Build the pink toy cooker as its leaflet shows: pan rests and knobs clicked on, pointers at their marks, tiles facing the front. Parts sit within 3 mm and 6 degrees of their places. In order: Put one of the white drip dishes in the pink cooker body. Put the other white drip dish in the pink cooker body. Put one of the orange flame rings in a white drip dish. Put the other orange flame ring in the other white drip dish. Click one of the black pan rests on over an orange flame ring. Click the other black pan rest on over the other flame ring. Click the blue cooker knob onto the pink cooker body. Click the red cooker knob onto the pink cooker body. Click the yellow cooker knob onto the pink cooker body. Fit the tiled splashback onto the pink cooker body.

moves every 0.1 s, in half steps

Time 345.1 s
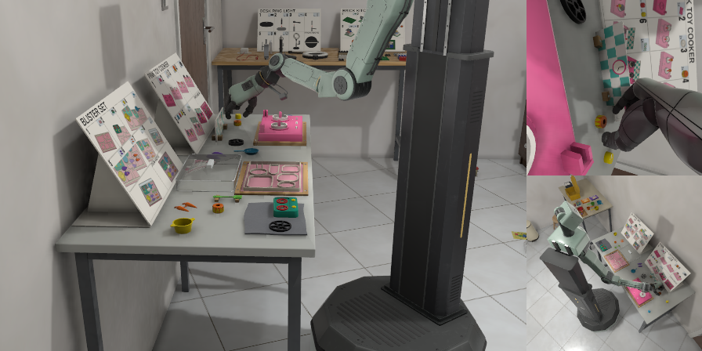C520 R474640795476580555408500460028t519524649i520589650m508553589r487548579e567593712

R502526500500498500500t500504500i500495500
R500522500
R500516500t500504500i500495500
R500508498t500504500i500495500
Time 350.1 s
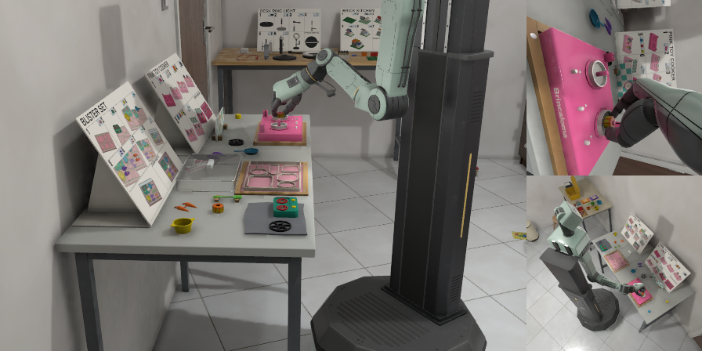C520 R513633776476579556409500459011t518535648i521576650m509554576r487552568e591603685

R500502500t504508499i501492498
R500500500t501503500i500497500
Rt499500500i500501500
R500498500t500499500
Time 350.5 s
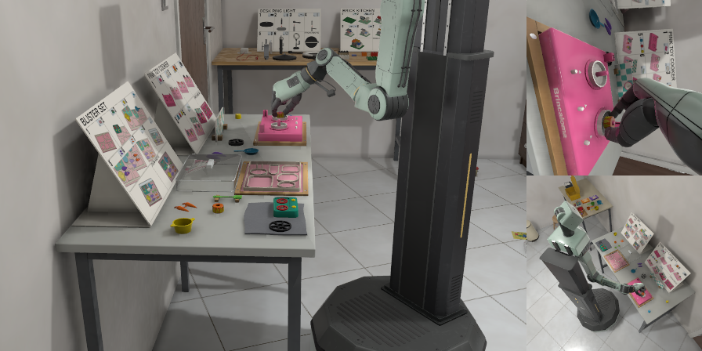C520 R513632776476580555409500459012t518534649i521576651m509554576r487552568e591603685

R500494500i500501500
R498486500t500499500i500501500
R500480498t500497500i500503500
R496474482500494500500t501493499i499507499m500498503r500499503
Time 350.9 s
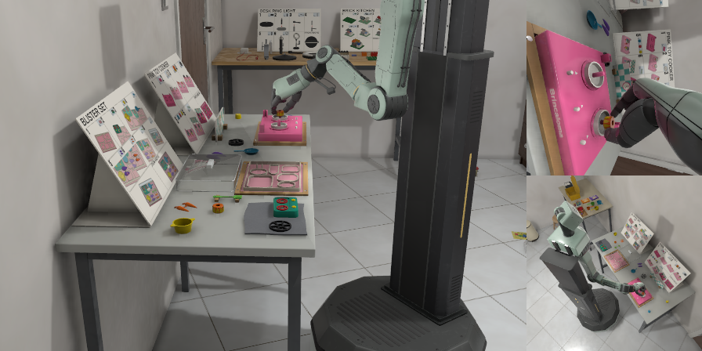C520 R513630776475580555409500459015t517532649i521578650m509554576r487552568e590603686

R492470463500488500500t501490500i499510500m500498508r500499506
R486474435500484500500t502489500i499512500m500498509r500499506
R480480412500484500500i499509500m499499508r500499507
R478486400498486500500m499501506r500499505
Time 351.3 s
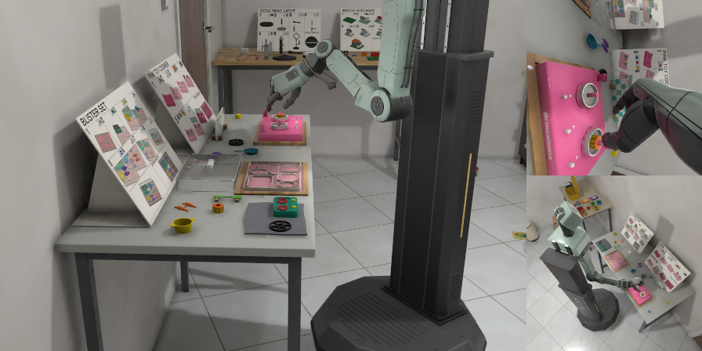C520 R510624762470580553413500450032t519521649i520591650m508552585r487550574e593603681

R478492398498484500500r500498505
R478496400500484500500i500501500m500501503
R478496400500484500500r500499502
R478498400498484500500
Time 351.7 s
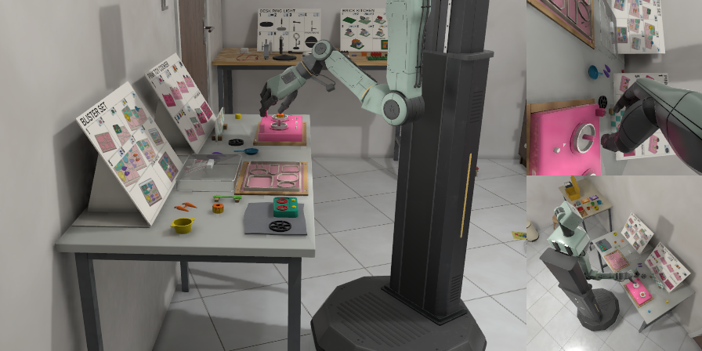C520 R505623739465580549420501440035t519519649i519593650m508553589r487548579e600603671

R476498400498484502500
R476500400498484502500
R476500400498484500500
R476500400498482500500
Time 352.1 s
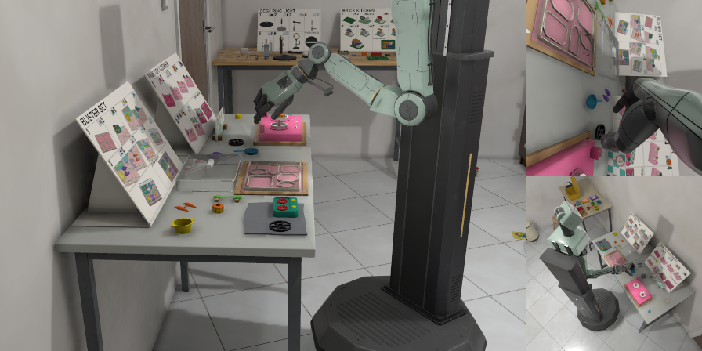C520 R500622717460580545427501432035t519519649i519593650m508553589r487548580e608602668

R478502398498482502500
R476502398498484502500
R476502400498484502500
R476502400498484502500
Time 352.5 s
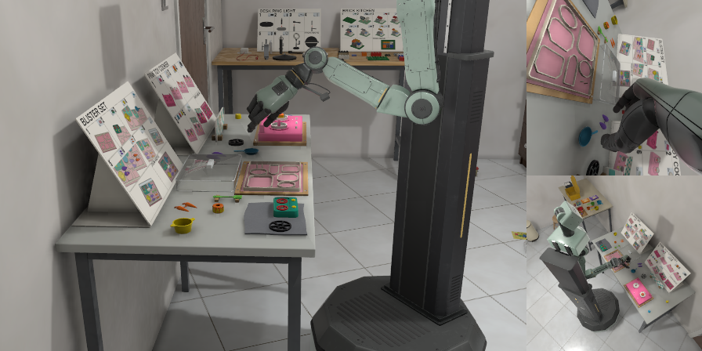C520 R494623694454580539436501423035t519519649i519593650m508553589r487548580e614601671

R476504400498484500500
R476504398498482500500
R476504398498482502500
R476506400498484502500
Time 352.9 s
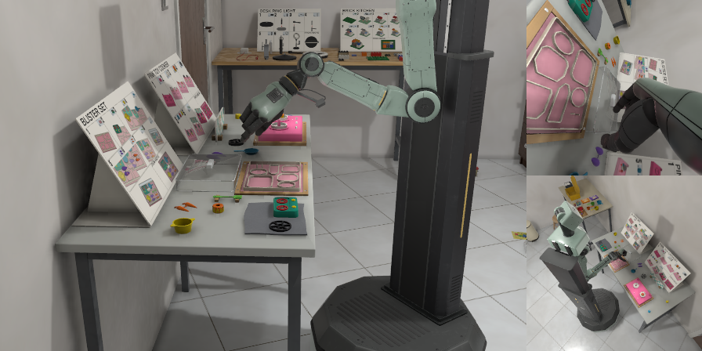C520 R489623671450580534445501416035t519519649i519593650m508553589r487548580e613602677

R476506398498484500500
R474506398498482500500
R474508400496482500500
R474508400496484500500
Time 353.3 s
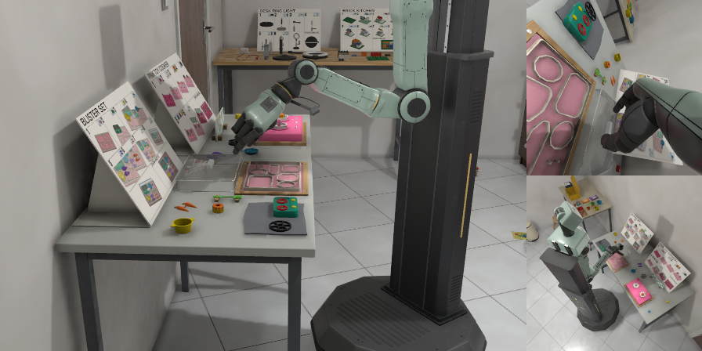C520 R484625649446580527456501410035t519519649i519593650m508553589r487548580e604603680

R474506398498484500500
R476508398498484500500
R476510398498484500500
R474510398498482500500
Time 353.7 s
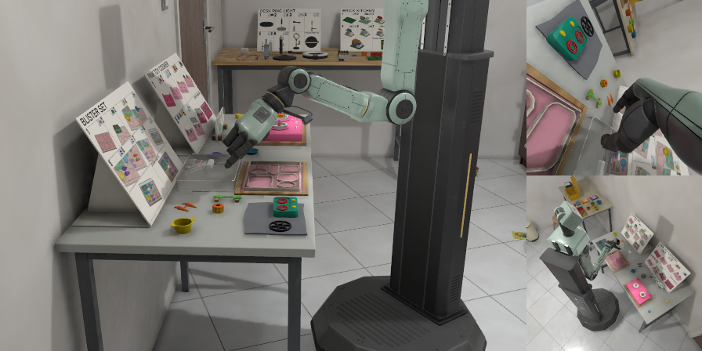C520 R479627626444580521466501406035t519519649i519593650m508553589r487548580e593603677

R474512400498482500500
R474516400498484500500
R477518402498484500500
R480518418498482500500
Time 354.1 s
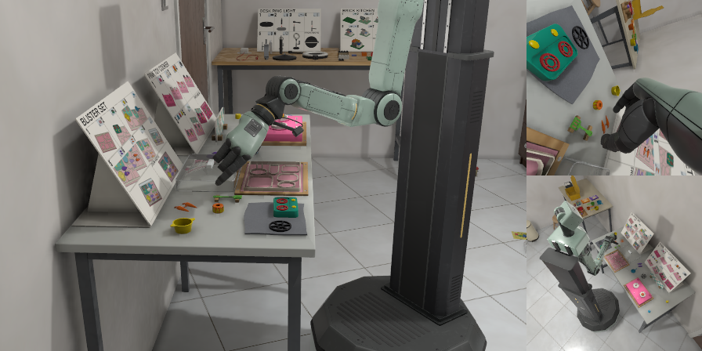C520 R474630604442580515477501403035t519519649i519593650m508553589r487548580e581602669

R484518435498484500500
R488520461498486500500
R494518480496488500500
R495510494498492500500
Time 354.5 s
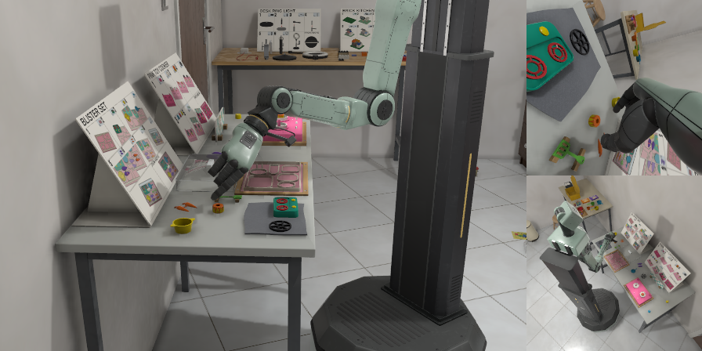C520 R471634593440580508488500401035t519519649i519593650m508553589r487548580e576601666

hold
R500500500
hold
hold
hold
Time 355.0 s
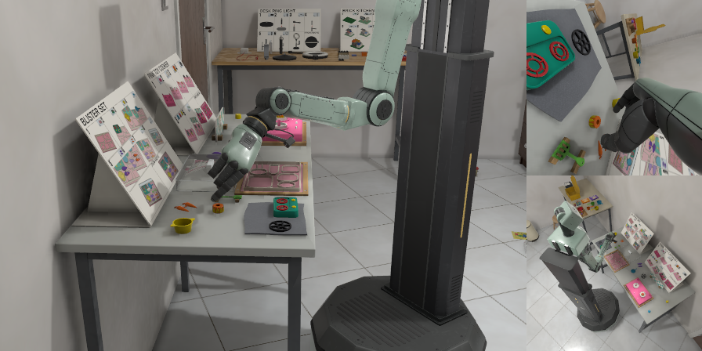C520 R471635593440580507489500401035t519519649i519593650m508553589r487548580e576601666

R500512500t500504500i500496500
R500526502t500505500i500495500
R500530502t500505500i500495500
R500528502t500504500i500495500
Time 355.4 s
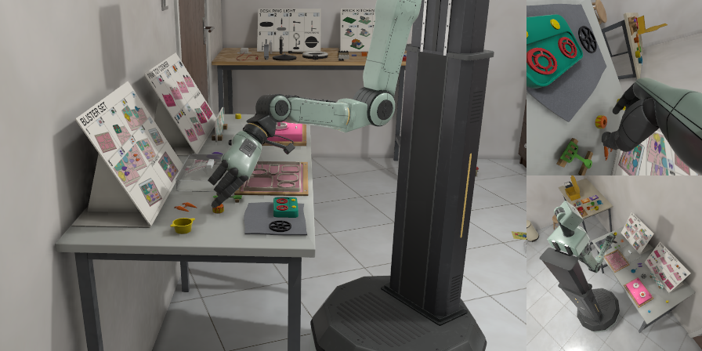C520 R471640594440580507489500401028t520524649i520589650m508553589r487548580e576601666

R500526502t500504500i500495500
R500522500i500495500
R500514500t500504500i500495500
R500508500t500504500i501495500
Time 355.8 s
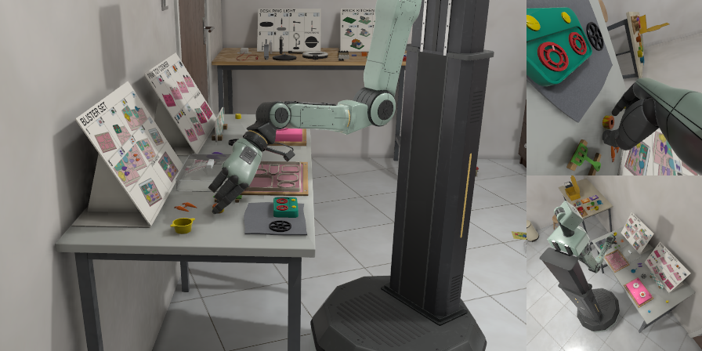C520 R471644594440580507489500401021t520528649i520583650m508553589r487548580e577601666

Rt500504500i501495500
Rt500504500i501495500
Rt500504500i500495500
Rt500504500i500495500
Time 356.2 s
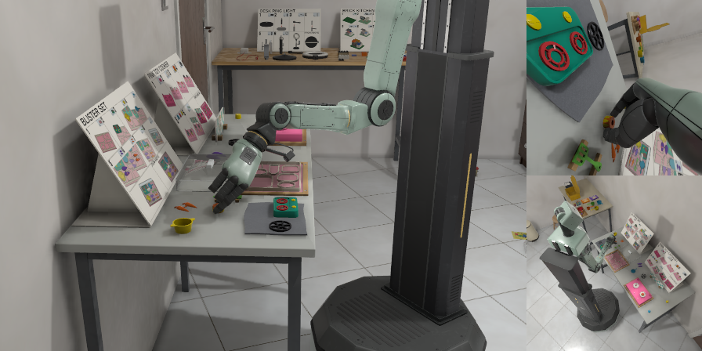C520 R471644594440580507489500401014t520532649i521577650m508553589r487548580e577601666

Rt500505500i500495500
Rt500501500i500498500
Rt500504499i501495499m500500499r500500499
Rt500508497i501491497m500500496r500500496
Rt500510497i501490497
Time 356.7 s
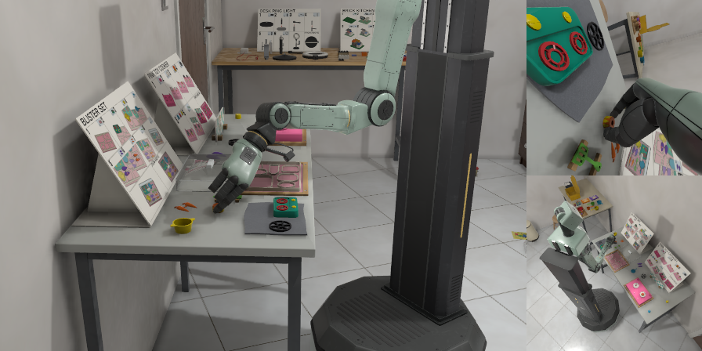C520 R471644594440580507489500401012t520533649i521576650m508553588r487548578e577601666

R500492500m500500496r500500496
R500480500t501511498i502490497m500500496r500500497
R503462506500506500500m500500496r500500497
R506448518500512500500m500500496r500500497
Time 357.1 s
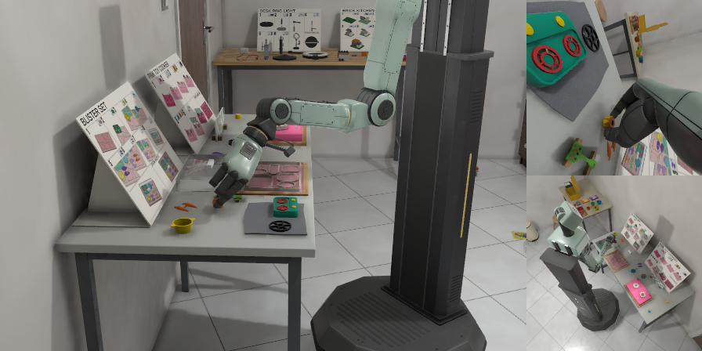C520 R471640594440580508488500401011t519534648i521575650m508553583r487549574e577601667

R512442545500514500500m500500496r500501497
R517442571500516500500
R522450586500516500500m500500497r500501497
R523462592502514500500m500500497r500501497
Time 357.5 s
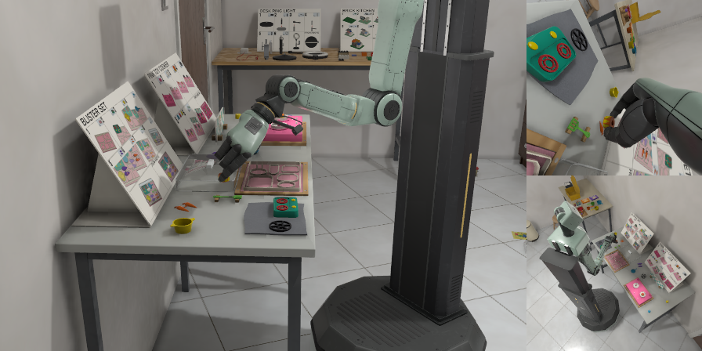C520 R475627608441580514477499403011t519534649i521575650m508553579r487550570e584603672

R525472596502514500500
R525478598502516500500m500501498r500501498
R526482600502516500500
R526486602502516500500
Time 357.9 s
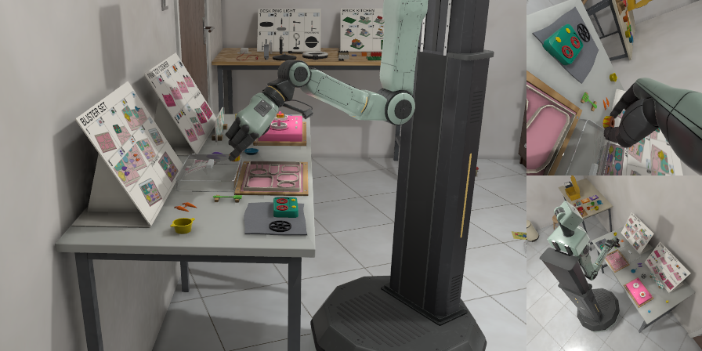C520 R481622630443580520467499406011t519534649i521575650m508554576r487551567e595603678

R526488602502516500500
R526490600502516500500
R526494600502516500500
R524496602502516500500t503511498r500501500
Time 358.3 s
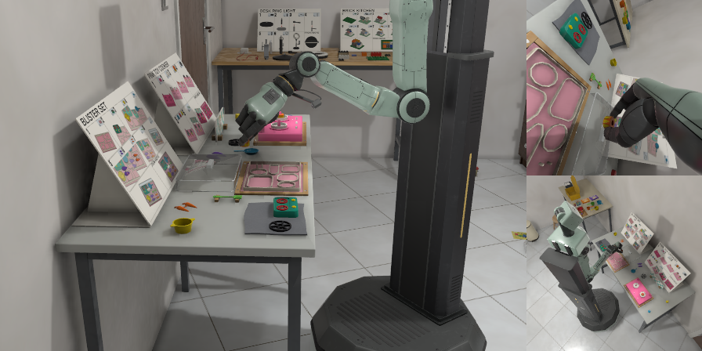C520 R487619653446580526456499410012t519534649i521575650m508554576r487551567e606603679

R524496602502516498500
R526498602502516498500
R526500602502516500500
R526500602504516500500
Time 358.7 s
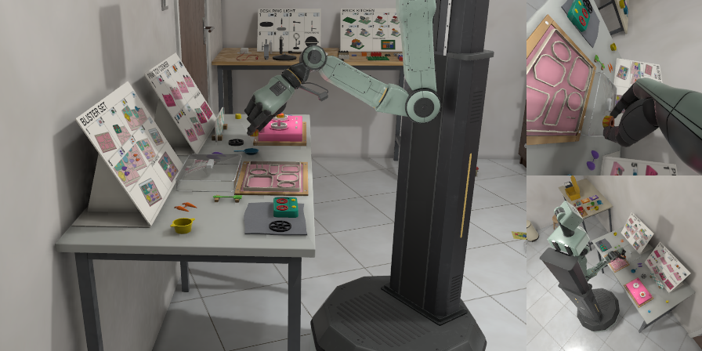C520 R492618675449580531447499416012t521534649i521575650m508554576r487552567e614601675

R526502602504516500500
R526502602502516500500
R526502604502516498500
R526504604502516498500
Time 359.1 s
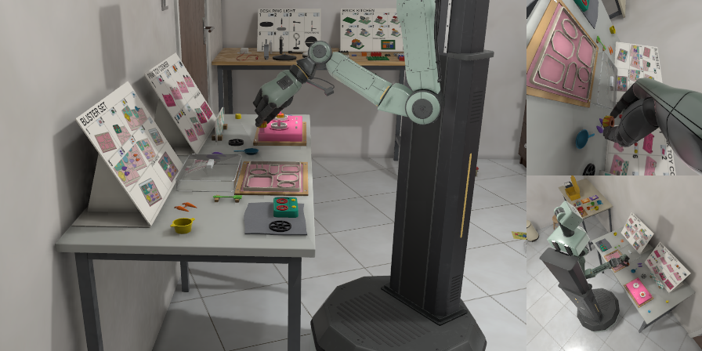C520 R499618698453580537438499422012t521534649i521575650m508554576r487552567e613601668

R524506604502516500500t500511497
R524506602502516500500
R526508602502516498500
R526508602502516498500
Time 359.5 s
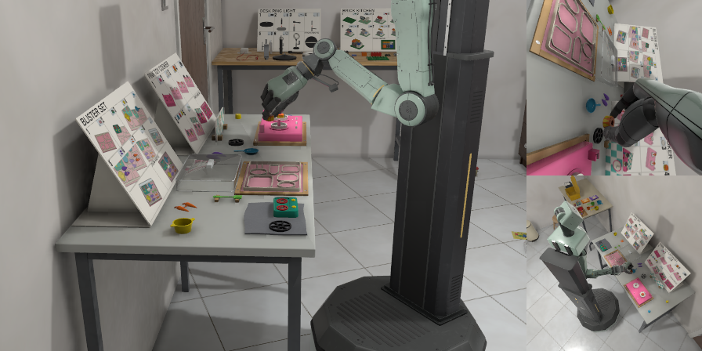C520 R504619718456580541430499428011t521534649i521575650m508554576r487552567e606602667

R526510604502516498500
R524510600502516498500
R520512586502516498500
R517512569502516500500
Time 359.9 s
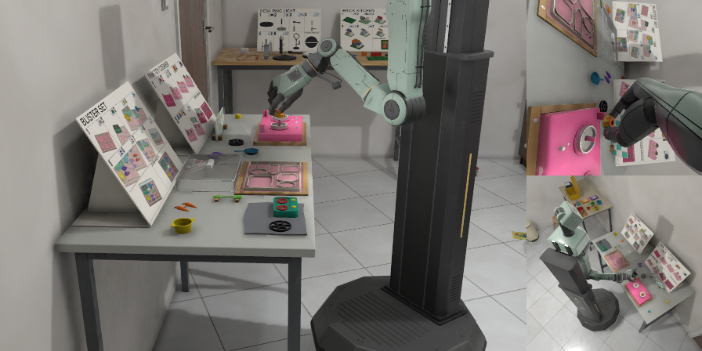C520 R510622742462580546422499437011t520534649i521575650m508554576r487552567e599603671

R510510545502514500500
R506510524502512498500
R503508510
hold
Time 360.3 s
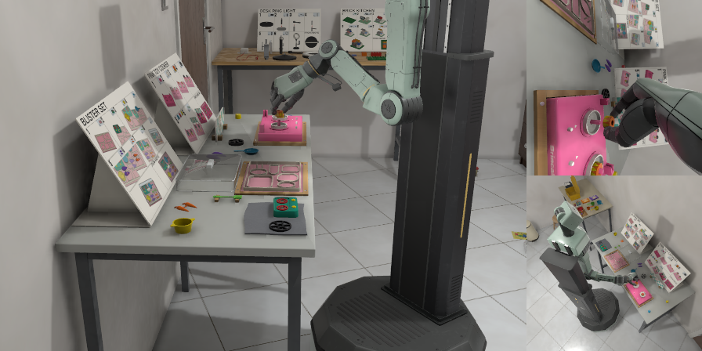C520 R512624748466580550417500444011t520534649i521575650m508554576r487552567e598603673

hold
hold
R500500500
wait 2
R500508502
R502514502
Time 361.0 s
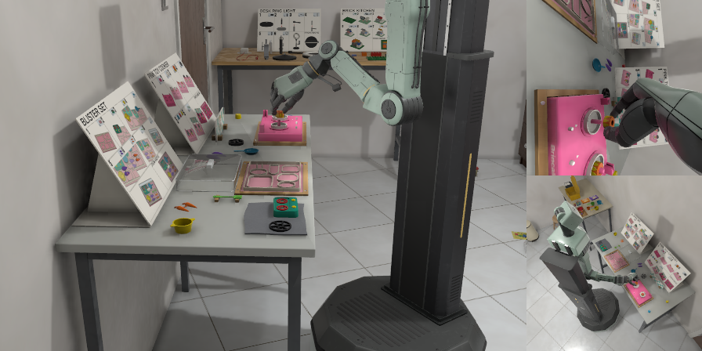C520 R512624749467580550417500444011t520534649i521575650m508554576r487552567e598603672

R502516502
R500518500
R500520500
R500522500
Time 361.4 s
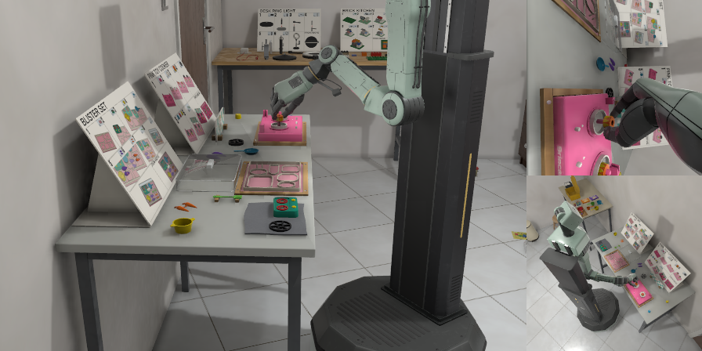C520 R512628749467580550417500444011t520534649i521575650m508554576r487552567e598603671

R500522500
R500518500
R500510500
R500506500
